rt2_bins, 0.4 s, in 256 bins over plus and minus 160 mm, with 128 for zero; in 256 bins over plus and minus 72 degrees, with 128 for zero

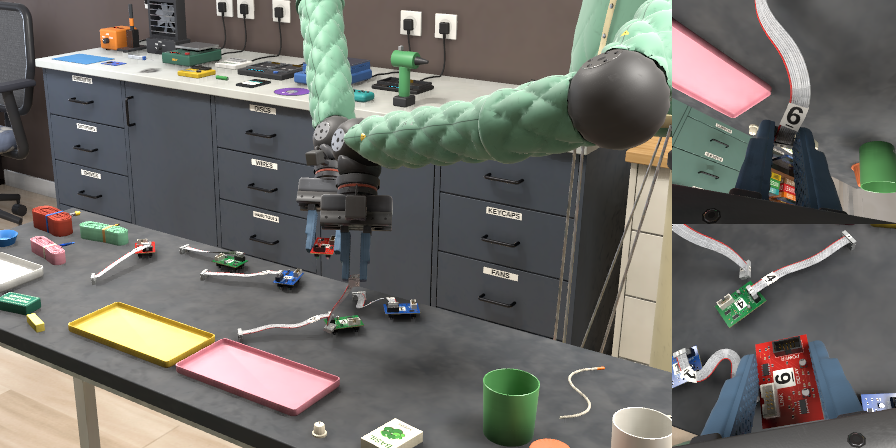R 703 134 906, 22 62 -75, 94 -34 -1, 39. L 688 347 940, 13 54 -83, -97 23 0, 16. Camera 943 1724 1521, -15 -93 -34, -99 16 0

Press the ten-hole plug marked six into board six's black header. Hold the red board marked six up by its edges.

0 133 121 160 134 124 74 188 145 104 155 115 123 161 255
